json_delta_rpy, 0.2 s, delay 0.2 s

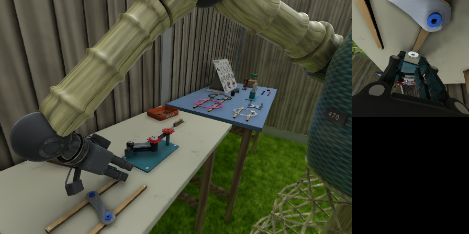R 748 3 38, -36 -58 -73, 85 -52 -1, 35. Camera 609 415 369, -2 -93 -38, -100 0 6

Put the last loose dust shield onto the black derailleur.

{"arm": {"position": {"x": 0.0, "y": 0.2, "z": -1.0}, "grip": 0.19}}
